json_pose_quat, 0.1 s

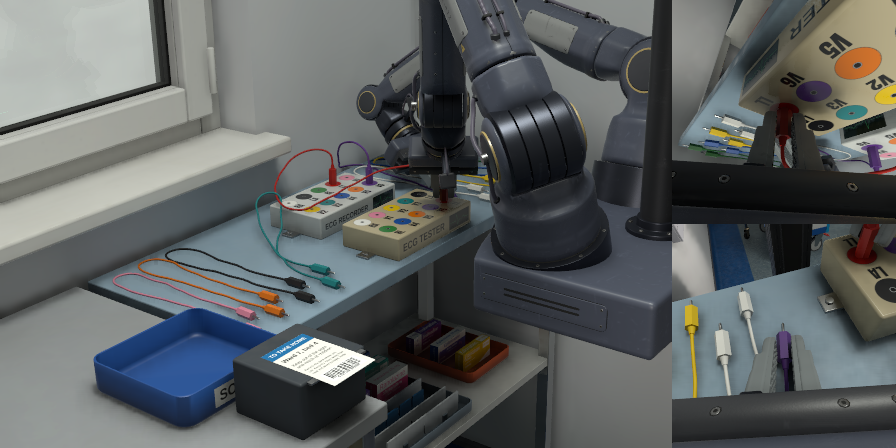R 454 -182 16, -80 20 -56, 24 97 0, 13. L 382 -71 63, 32 -48 -82, 84 55 1, 13. Base. Camera -622 1415 707, 60 -71 -36, -77 -63 -3
{"right": {"position": [0.454, -0.182, 0.016], "rotation": [0.466, -0.104, -0.877, -0.057], "gripper": 0.013}, "left": {"position": [0.382, -0.071, 0.063], "rotation": [0.266, 0.454, 0.838, -0.141], "gripper": 0.013}, "base": [0.000, 0.000, 0.000]}

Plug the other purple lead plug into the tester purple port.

{"right": {"position": [0.455, -0.182, 0.016], "gripper": 0.000}, "left": {"position": [0.381, -0.070, 0.052], "rotation": [0.254, 0.456, 0.842, -0.136], "gripper": 0.025}}
